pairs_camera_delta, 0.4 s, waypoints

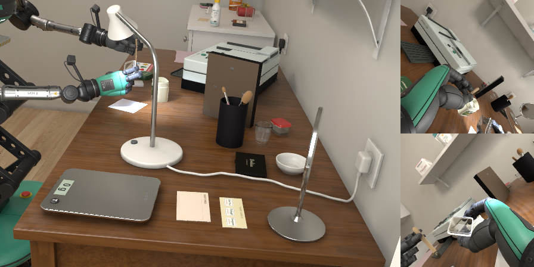R -228 -204 1475, 44 -34 84, 88 -5 -48, 32, tips 15 21 124, 24 67 125, 7 68 125, -10 43 56, -22 42 51. L -230 -310 1571, 52 48 -71, -85 15 -51, 0, tips 14 -41 124, 23 -53 125, 5 -54 125, -11 -43 56, -22 -42 51. Base. Camera 529, 9 -91 -41

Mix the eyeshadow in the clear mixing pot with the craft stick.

R: position x=+0 y=+0 z=+0 grip=-15 thumb thumb_x=+1 thumb_y=+21 thumb_z=-5 index index_x=-1 index_y=-10 index_z=-3 middle middle_x=-1 middle_y=-10 middle_z=-3 ring ring_x=+0 ring_y=-1 ring_z=+1 little little_x=+0 little_y=+0 little_z=+0 | L: position x=+0 y=+0 z=+0 rotation rx=+0.0 ry=+0.1 rz=-0.1 thumb thumb_x=+0 thumb_y=-15 thumb_z=-6 index index_x=-1 index_y=+7 index_z=-3 middle middle_x=+0 middle_y=+7 middle_z=-4 ring ring_x=+0 ring_y=+0 ring_z=+0 little little_x=+0 little_y=+0 little_z=+0 | base forward=+0 left=+0 turn_left=+0.0
